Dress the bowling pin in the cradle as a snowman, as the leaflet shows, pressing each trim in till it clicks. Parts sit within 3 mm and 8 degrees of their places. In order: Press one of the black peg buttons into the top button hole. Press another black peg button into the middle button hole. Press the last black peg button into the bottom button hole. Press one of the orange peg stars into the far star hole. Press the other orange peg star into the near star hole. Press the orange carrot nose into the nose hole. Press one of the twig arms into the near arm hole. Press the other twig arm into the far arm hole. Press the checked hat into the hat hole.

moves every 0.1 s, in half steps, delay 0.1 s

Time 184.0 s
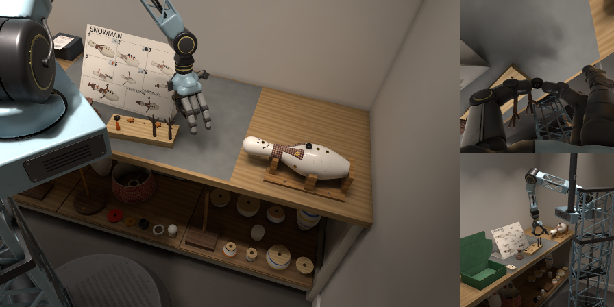C546 R475715496508598481558481421016t500479658i530594676m500518660r470594676e407552493

R593456464514528454500
R595458464517526459500t500510495m500484492
R602460462519526466500
R599464463519526472500
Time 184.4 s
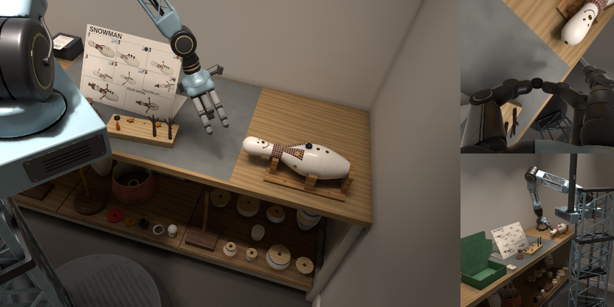C546 R497704488537592488531475408016t500479658i530594676m500518660r470594676e402549492

R583472469517522480500t500508496m500486493
R564480476514516488500t500509495m500485492
R555484479513514491500t500510495m500484492
R557484478512514493500t500507497m500489495
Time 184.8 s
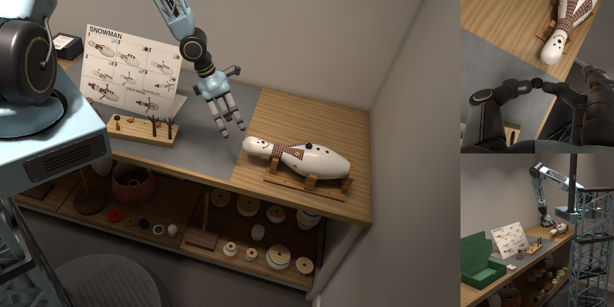C546 R514699482547588492514484402016t500479658i530594676m500518660r470594676e421539487

R563484478513514498500t500504498i500499501m500492497r500499501e621454445
R570482476516516501500e619458440
R573482472518518503500t500505498m500492496e609466437
R573484474517518507500i500501500r500500499e607468432
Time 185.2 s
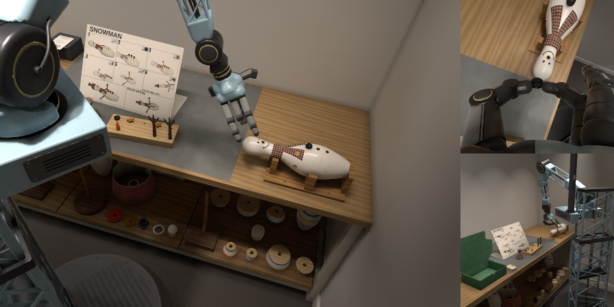C546 R527696477547588496502494400016t500479658i530594677m500518660r470594677e444530477

R575484475518518510500i500501499r500501499e604472427
R582486473519520514500e600478426
R592488466521524521500t500506497m500490495e598490426
R604488463523528528500t500507496m500488494e591504436
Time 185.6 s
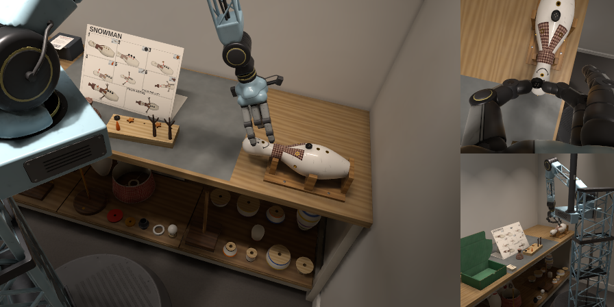C546 R543693471540592500488506401016t500479658i530594676m500518660r470594676e465525464

R605492463521528534500t500508496m500487493e578524457
R600496466518528537500t500509495m500485492e572542470
R594502468515528538500t500510495
R589504469513526540500m500484491
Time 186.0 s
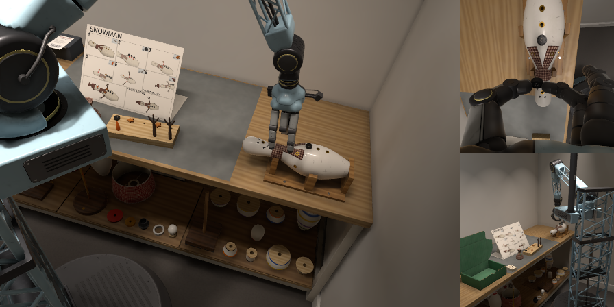C546 R564692464518598507464513407016t500479658i530595676m500518660r470594676e481530455

R585508470512526541500
R580512472510526541500
R573518474507524538500
R563522480505520531500
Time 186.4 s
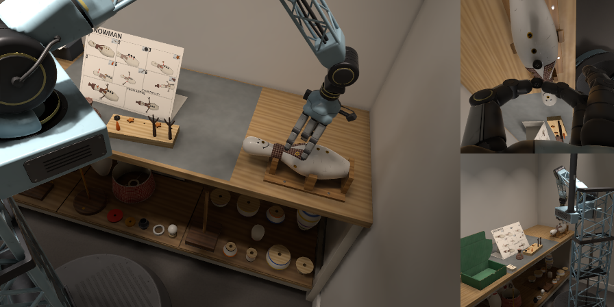C546 R579693459494599512446507416016t500479658i530595676m500518660r470594676e497546449

R547526483504514520500
R528522490503508509500
R514516494m500484492
R507510498t500507496i500499501m500489494r500499501
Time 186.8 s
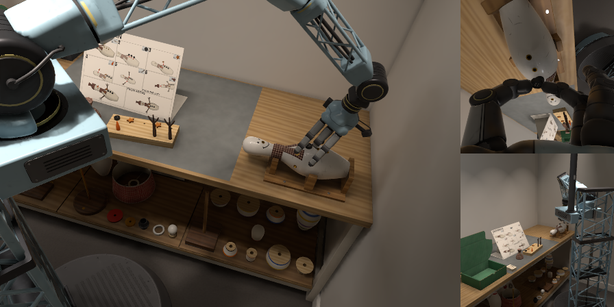C546 R589698455480597516437499423016t500479658i530595676m500518660r470594676e509562441

R502508499t500505497m500492496
hold
hold
hold
R497500503
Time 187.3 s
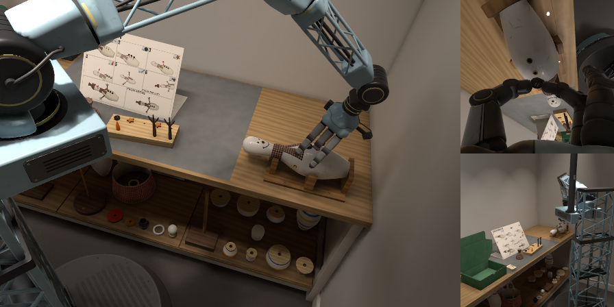C546 R590700455480597516436500423016t500479658i530594677m500518660r470594677e510564440

R497504503
R499514504501500498500
R499524502499500496500
R500524500
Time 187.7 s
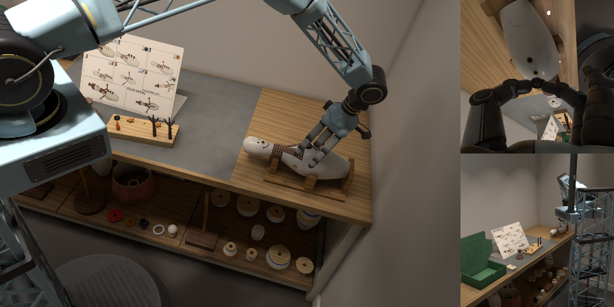C546 R589701455481597517437500423016t500479658i530594677m500518660r470594677e510565440

R500518500
R500514500
R500512500
R500508500t500505498i500501499r500501499
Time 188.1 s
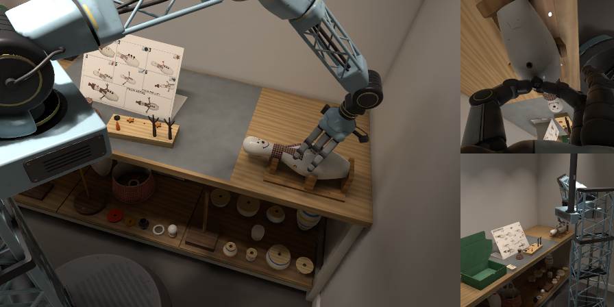C546 R590705456482597516437501423016t500479658i530594677m500518660r470594677e510567441

Rt500506498m500490496
Rt500507497m500488495
R501506498t500508496m500487494
Rt500506498m500491496
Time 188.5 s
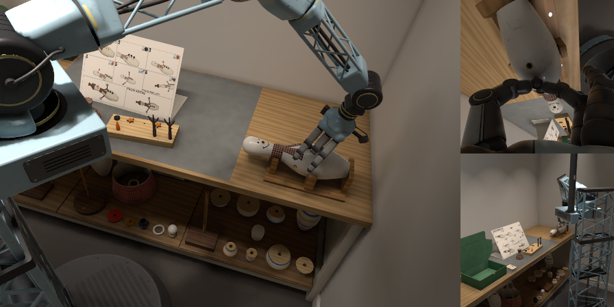C546 R590705456482597516437501423016t500479658i530594676m500518660r470594676e510567441

Rt500501499m500498499
Rt500499500m500501500
hold
Rt500498500
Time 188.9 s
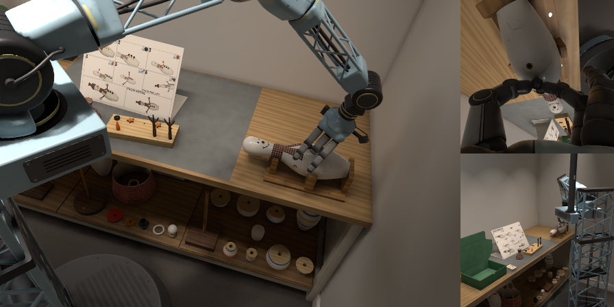C546 R590705456482597516437501423017t500478657i530595676m500519659r470594676e510568441

Rm500501500
Rt500496500m500504500
Rt500495501m500505500
Rt500495501
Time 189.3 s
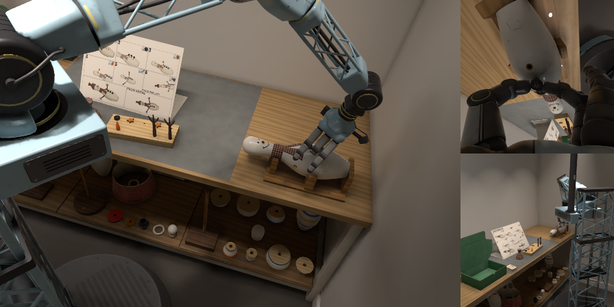C546 R590706456482597516437501423021t500476657i530595676m500520659r470594676e510568441

R498500499t500496501m500502500
hold
hold
R499498502
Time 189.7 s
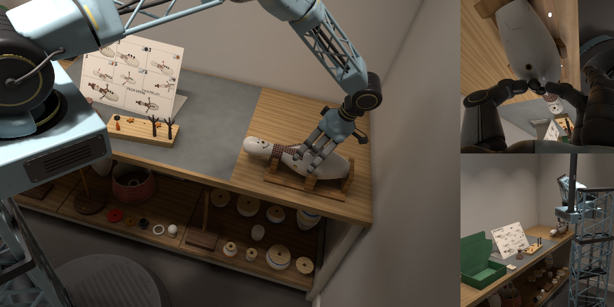C546 R590706455482597516437501423030t500471658i530595676m500524659r470594676e510568441

R499492502t500501500
R500488500t500505500i500530481m500498501r500530481
R501490498t500507500m500496501
R501496498
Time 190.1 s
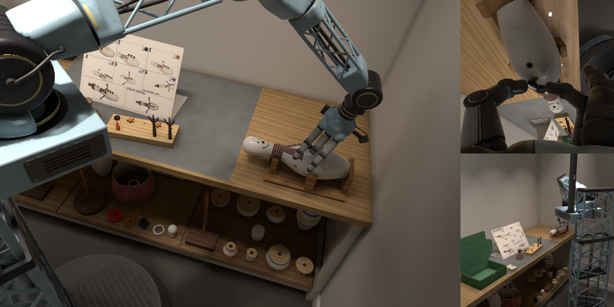C546 R590704456482597516437501423029t500472658i530600674m500524660r470600674e510567441

Rt500504500m500495500
Rt500503500m500495500
R500502500t500497500m500495500
R500506500t500497500m500495500
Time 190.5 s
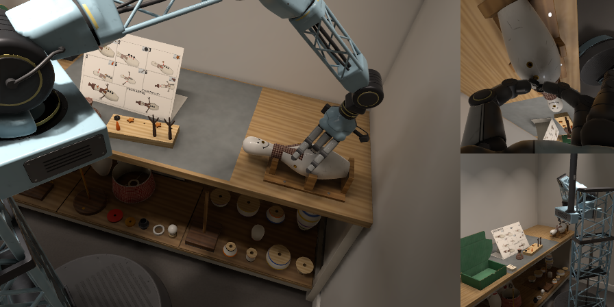C546 R590704455482597516437501423018t500477658i530624657m500519660r470624657e510566441

R498510499m500495500
R498512499m500495500
R499516498m500495500
R499520498m500495500
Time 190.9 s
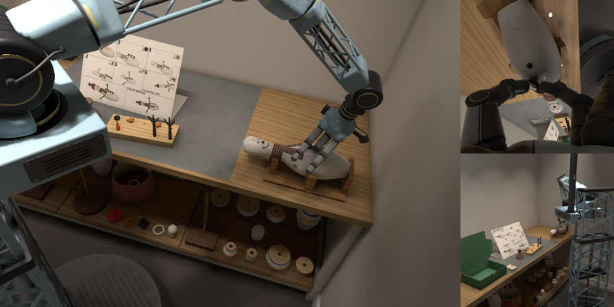C546 R590705456482597516437501423016t500474658i530624657m500513660r470624657e510567441

R499522498t500504499m500499499
R499518498t500507498i500498502m500497498r500498502
R497514497t500507498i500495504m500496497r500493506
Ri500494505
